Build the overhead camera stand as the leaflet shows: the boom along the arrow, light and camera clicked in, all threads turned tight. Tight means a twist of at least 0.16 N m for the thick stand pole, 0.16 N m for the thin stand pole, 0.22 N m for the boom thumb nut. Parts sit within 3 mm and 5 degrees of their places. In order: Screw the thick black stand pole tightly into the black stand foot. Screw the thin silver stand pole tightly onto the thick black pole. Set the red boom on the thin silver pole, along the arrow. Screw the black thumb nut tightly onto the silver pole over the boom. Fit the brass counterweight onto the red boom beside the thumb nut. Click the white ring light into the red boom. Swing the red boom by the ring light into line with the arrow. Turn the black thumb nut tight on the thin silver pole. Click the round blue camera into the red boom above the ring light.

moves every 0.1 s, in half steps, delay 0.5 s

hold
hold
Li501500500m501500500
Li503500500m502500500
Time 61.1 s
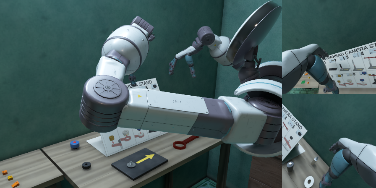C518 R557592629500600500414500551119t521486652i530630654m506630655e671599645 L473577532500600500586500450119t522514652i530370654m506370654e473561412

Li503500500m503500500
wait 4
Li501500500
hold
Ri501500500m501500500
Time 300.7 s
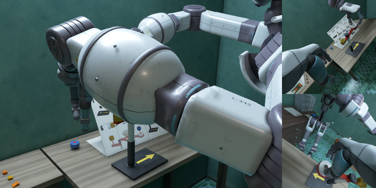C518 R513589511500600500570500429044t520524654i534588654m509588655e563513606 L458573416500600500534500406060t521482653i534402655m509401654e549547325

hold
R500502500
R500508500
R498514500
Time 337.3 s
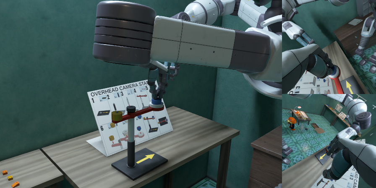C518 R533573546500600500458500409059t521518653i534598655m509598654e629494637 L512584510500600500429501429005t521453653i534427656m509429656e489514384

Lt500510500i500492500m500491500
Li500495500
hold
hold
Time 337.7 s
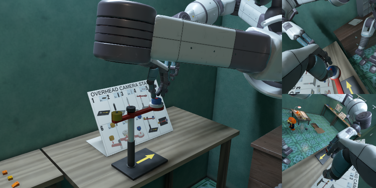C518 R533573546500600500458500409059t521518653i534598655m509598654e629494637 L513584511500600500429500429024t521463653i534418655m509420654e489514384

hold
hold
L500508498
L500514498
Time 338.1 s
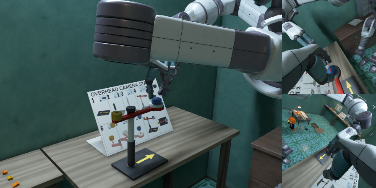C518 R533573546500600500458500409059t521518653i534598655m509598654e629494637 L512584511500600500429500429047t521475653i534409654m509408654e489514384

L500518498
L498516500
L498516500e498500506
Re498496498 L500516500e496498504
hold
L500500500
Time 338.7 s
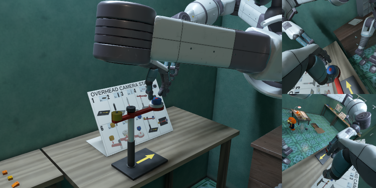C518 R533573546500600500458500409059t521518653i534598655m509598654e629494637 L512585510500600500429500429048t521476653i534408654m509408654e489514384

L500504498
Lt500498500i500501500m500502500
Lt500494500i500504500m500505500
hold
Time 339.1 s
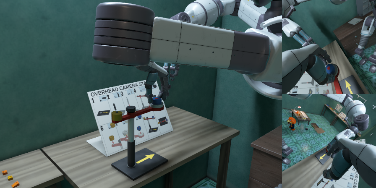C518 R533574546500600500458500409059t521518653i534598655m509598654e629494637 L512589510500600500429500429048t521476653i534408654m509408654e488515385

Li500504500m500505500
Lt500496500i500504500m500505500
Li500504500m500505500
Lt500496500i500504500m500499500
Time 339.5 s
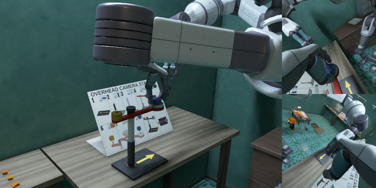C518 R533573546500600500458500409059t521518653i534598655m509598654e629493637 L512589510500600500429500429048t521476653i534408654m509408654e489515385

Lt500501500i500504500m500499500
Lt500499500i500501500m500502500
Lt500495499i500501499m500505499
Lt501493498i500502499
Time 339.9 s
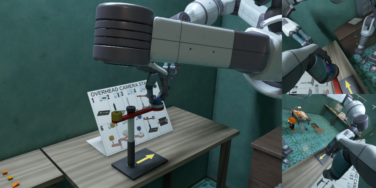C518 R533573546500600500458500409059t521518653i534598655m509598654e629493637 L512589510500600500429500429036t521470653i533414654m509414654e489515385

L500500500t501493499i499503500m500504499
L500496500i499503500
hold
Li500503499
Lt500492498m500505498
Li500504499
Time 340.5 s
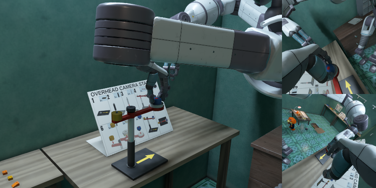C518 R533573546500600500458500409059t521518653i534598655m509598654e629493637 L512589510500600500429500429033t521468653i534416654m509415655e489515385

Lt501491498m499506498
L500496500
Lt500493499i499503500m500504499
Lt500498500i500501500m500501500
Lt500501500i500499500m501500500
Lm500499500
Lt500501500i500499500
Lt500501500i500499500m500499500
Lt500503500i500497500m500497500
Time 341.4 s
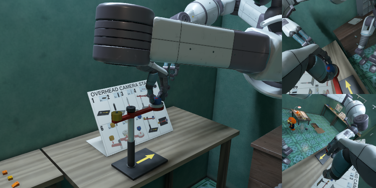C518 R533573546500600500458500409059t521518653i534598655m509598654e629493637 L512588510500600500429500429032t521468653i534416655m509415655e489515385

Lt500506500i500493500m500494500
Lt500508500i500492500m500493499
hold
Lt500503500
hold
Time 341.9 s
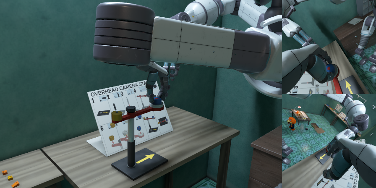C518 R533573546500600500458500409059t521518653i534598655m509598654e629493637 L512588510500600500429500429036t521470653i534415655m509414655e489515385

hold
hold
hold
hold
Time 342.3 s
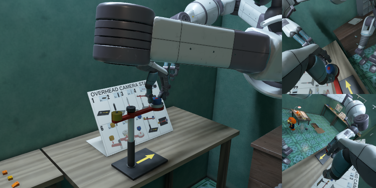C518 R533573546500600500458500409059t521518653i534598655m509598654e629493637 L512588510500600500429500429050t521477653i534407655m509407654e489515385

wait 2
L500494500t500501500i500499500m500499500
L500476500t500504500i500495500m500496500
L502452498t500508500i500492500m500492500
Re500502500 L512430492t500510500i500490500m500490500e510470490
L526416484t500510500i500490500m500490500e518462482
Re498498498 L542412476
L552416470
L558418466
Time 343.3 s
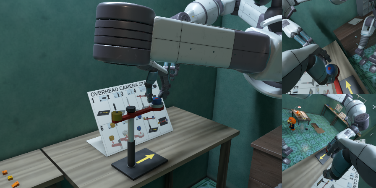C518 R533573546500600500458500409059t521518653i534598655m509598654e629493637 L512586510500600500429500429055t521479653i534405655m509405654e489514384

L562434462
L552454470
L538480478
L520496488
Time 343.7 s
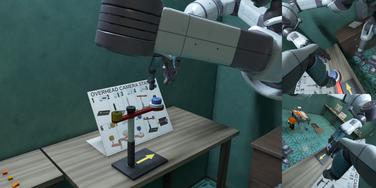C518 R533573546500600500458500409059t521518653i534598655m509598654e629494637 L517570507500600500429500429078t521491654i534393655m509393654e492508380

hold
L500500500
hold
hold
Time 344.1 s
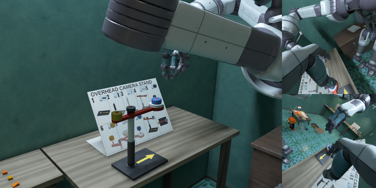C518 R533573546500600500458500409059t521518653i534598655m509598654e629493636 L529556501499600501429500429079t521492653i534392655m509392654e497504374

hold
hold
hold
hold
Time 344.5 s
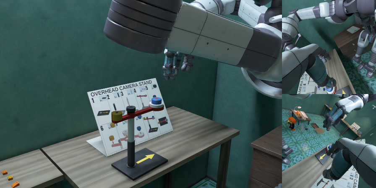C518 R533573546500600500458500409059t521518653i534598655m509598654e629493636 L532555499500600500429500429079t521492653i534392655m509392654e498505372

hold
hold
hold
hold
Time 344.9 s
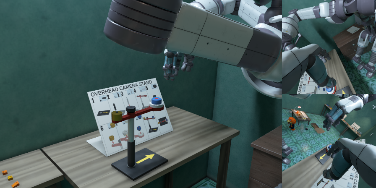C518 R533573546500600500458500409059t521518653i534598655m509598654e629493636 L532555499500600500429500429079t521492653i534392655m509392654e498505372

hold
hold
hold
hold
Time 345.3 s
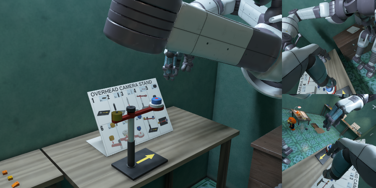C518 R533573546500600500458500409059t521518653i534598655m509598654e629493636 L532556499500600500429500429079t521492653i534392655m509392654e498505372

done
